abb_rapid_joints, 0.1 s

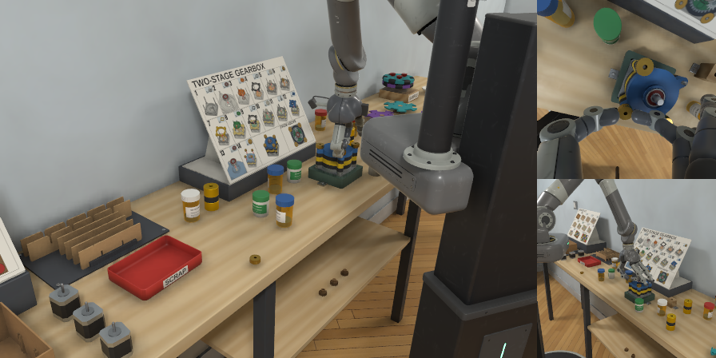R joints -41 42 -40 126 48 30 -9, 501 21 109, 8 -7 -99, 76 -65 10, 17, tips 0 -23 158, 30 119 162, 0 18 160, -30 119 162. Torso joints 894. Base. Camera -662 644 647, 85 -29 -44, -32 -95 1
MoveAbsJ [-41.2,42.2,-40.2,126.0,48.1,29.8,-9.1], vmax, fine, tool0;
g_MoveTo 17.4;
Set_thumb [0.0,-22.9,158.0];
Set_index [30.3,119.3,161.6];
Set_middle [0.0,17.8,160.2];
Set_ring [-30.3,118.8,161.9];
Set_torso [894.0];
Set_base [0.0,0.0,0.0];

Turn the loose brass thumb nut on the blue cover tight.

MoveAbsJ [-44.6,44.6,-43.9,125.2,48.9,33.1,0.9], vmax, fine, tool0;
g_MoveTo 2.4;
Set_thumb [0.0,-18.6,156.2];
Set_index [30.3,117.8,163.0];
Set_middle [0.0,12.5,157.8];
Set_ring [-30.3,118.3,162.3];
